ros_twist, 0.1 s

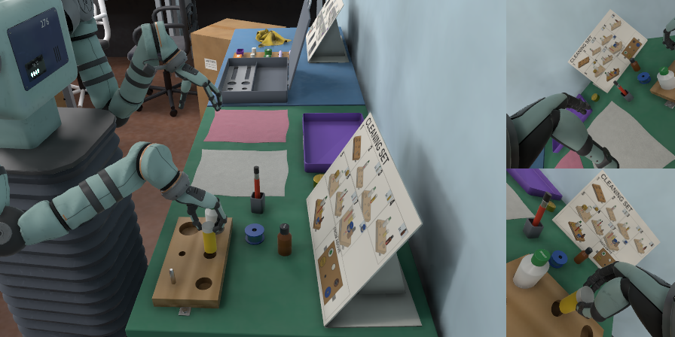R 458 -156 114, 1 0 -100, 100 8 1, 22, tips 13 22 104, 20 57 105, 6 57 105. L 373 157 255, 0 0 -100, -100 0 0, 81, tips 13 10 103, 18 -89 104, 3 -90 105. Base. Camera 706 -900 763, -15 83 -54, 99 16 -4

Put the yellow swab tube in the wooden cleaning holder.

right_twist: {linear: {x: -0.001, y: 0.011, z: -0.021}, angular: {x: 0.00, y: 0.00, z: 0.00}}
right_gripper: {position: 0.008}
right_thumb: {thumb_x: 0.000, thumb_y: 0.000, thumb_z: 0.000}
right_index: {index_x: 0.000, index_y: 0.000, index_z: 0.000}
right_middle: {middle_x: 0.000, middle_y: 0.000, middle_z: 0.000}
left_twist: {linear: {x: 0.000, y: 0.000, z: 0.000}, angular: {x: 0.00, y: 0.00, z: 0.00}}
left_gripper: {position: 0.081}
left_thumb: {thumb_x: 0.000, thumb_y: 0.000, thumb_z: 0.000}
left_index: {index_x: 0.000, index_y: 0.000, index_z: 0.000}
left_middle: {middle_x: 0.000, middle_y: 0.000, middle_z: 0.000}
cmd_vel: {linear: {x: 0.000, y: 0.000}, angular: {z: 0.00}}
